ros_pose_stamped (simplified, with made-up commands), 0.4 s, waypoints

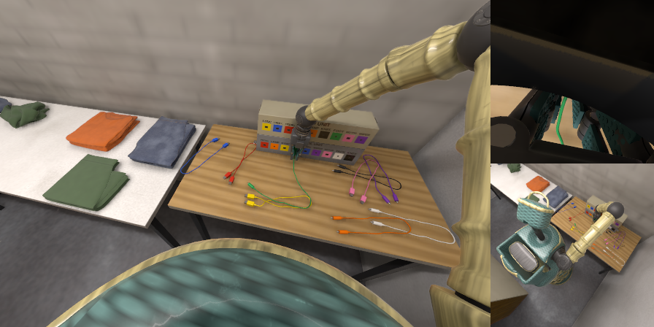R 786 -34 60, 5 0 -100, 8 -100 0, 13. Base. Camera 121 22 703, 63 19 -75, 30 -96 0
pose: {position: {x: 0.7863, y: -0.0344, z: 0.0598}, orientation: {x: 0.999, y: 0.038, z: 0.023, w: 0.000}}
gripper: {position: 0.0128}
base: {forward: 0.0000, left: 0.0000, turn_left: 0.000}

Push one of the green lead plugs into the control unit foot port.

pose: {position: {x: 0.7858, y: -0.0334, z: 0.0565}, orientation: {x: 0.999, y: 0.037, z: 0.006, w: 0.003}}
gripper: {position: 0.0000}
base: {forward: 0.0001, left: 0.0000, turn_left: 0.001}
